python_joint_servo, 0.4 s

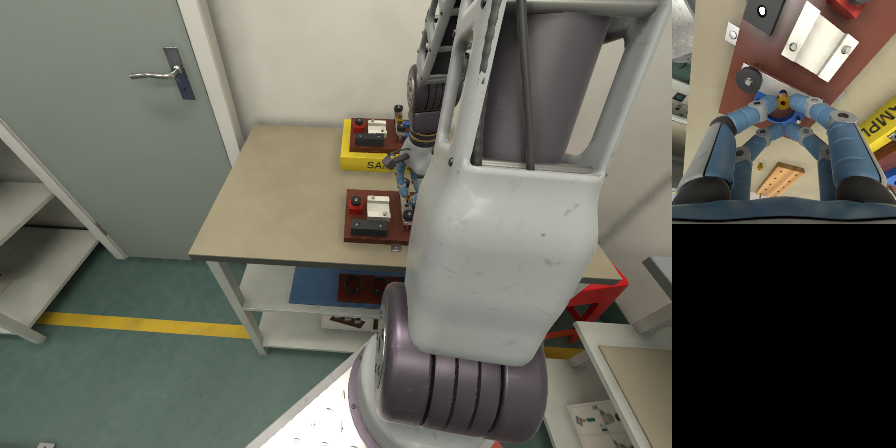R joints 47 19 129 -10 28 -26, 569 -325 89, -1 -10 -99, 97 -22 1, 11, tips 18 -14 147, 18 13 146, -18 7 144, -18 -6 144. Torso joints 373. Base. Camera 287 141 543, 52 -42 -74, -63 -78 0
arm.servo_j([0.822, 0.339, 2.258, -0.173, 0.486, -0.446])
arm.gripper.move(0.011)
arm.move_thumb(0.018, -0.014, 0.147)
arm.move_index(0.018, 0.013, 0.146)
arm.move_middle(-0.018, 0.007, 0.144)
arm.move_ring(-0.018, -0.006, 0.144)
torso.move(0.373)
base.move(0.000, 0.000, 0.000)

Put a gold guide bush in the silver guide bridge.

arm.servo_j([0.824, 0.358, 2.259, -0.180, 0.466, -0.441])
arm.gripper.move(0.000)
arm.move_thumb(0.018, -0.006, 0.144)
arm.move_index(0.018, 0.004, 0.143)
arm.move_middle(-0.018, 0.003, 0.143)
arm.move_ring(-0.018, -0.003, 0.143)
